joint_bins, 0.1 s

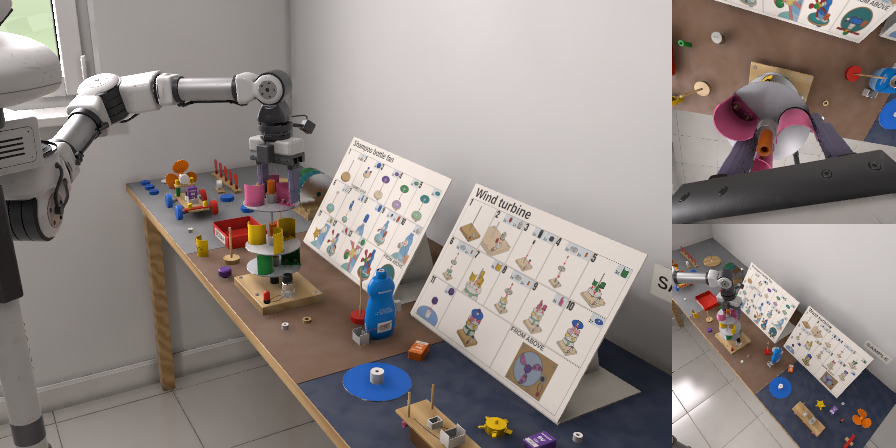R joints -38 110 83 99 68 91 -67, 718 -132 230, -1 -5 -100, 8 -100 4, 68. Torso joints 595. Base. Camera -276 -1149 698, 71 61 -35, 65 -76 0

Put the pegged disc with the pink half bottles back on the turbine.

128 126 131 130 131 125 127 152 128 128 128 128
